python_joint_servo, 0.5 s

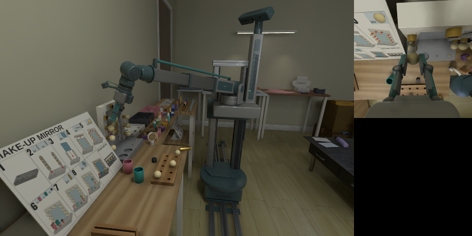R joints 34 100 237 242 -18 -87 54, 816 -607 235, 1 -39 -92, -100 -1 0, 27. Torso joints 573. Base. Camera 1605 -189 492, -94 -15 -29, -16 99 1
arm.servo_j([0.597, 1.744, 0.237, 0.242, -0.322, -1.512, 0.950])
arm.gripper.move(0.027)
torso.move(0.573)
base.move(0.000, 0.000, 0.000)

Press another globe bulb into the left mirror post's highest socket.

arm.servo_j([0.615, 1.746, 0.243, 0.248, -0.295, -1.524, 0.930])
arm.gripper.move(0.000)
